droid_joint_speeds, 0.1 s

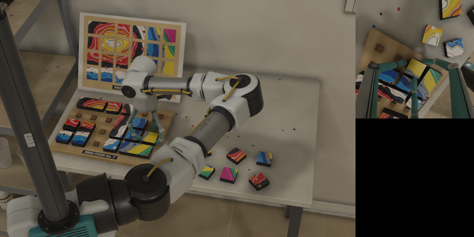R joints 102 59 -109 115 89 -78 -93, 540 -296 41, 0 0 -100, -85 53 0, 56, tips 0 -33 199, 32 17 200, -30 16 199. Torso joints 336. Base. Camera -718 -135 1356, 70 -15 -70, -26 -96 -6

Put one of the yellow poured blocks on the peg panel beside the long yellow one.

[0.17, 0.23, 0.10, 0.11, 0.13, -0.21, -0.13, 0.58, 0.000, 0.000, 0.000, -0.002, 0.011, 0.000, -0.020, 0.009, 0.000, 0.000, 0.000, 0.000, 0.00]
